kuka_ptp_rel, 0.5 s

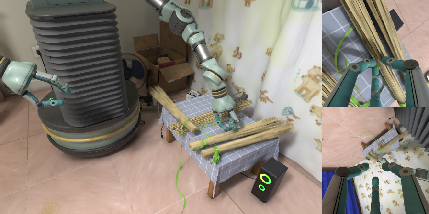R joints 39 51 -52 111 -106 63 92, 449 -120 529, 13 76 -64, -40 63 67, 36, tips 0 -26 147, 22 13 147, -22 13 147. L joints 52 36 -88 39 -125 36 7, 607 466 275, 41 17 -90, 91 -9 40, 12, tips 0 26 143, 6 -3 145, -8 -5 146. Torso joints 25. Camera 1063 -102 834, -74 38 -56, 47 88 -2

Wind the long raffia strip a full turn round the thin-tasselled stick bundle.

R: GRIP(36.3)
L: PTP_REL {A1 0.85, A2 5.65, A3 -1.64, A4 12.61, A5 -9.43, A6 3.78, A7 10.43}
L: GRIP(16.1)
L: SET_thumb({thumb_x 0.0, thumb_y 28.6, thumb_z 12.5})
L: SET_index({index_x 8.4, index_y -13.7, index_z 8.8})
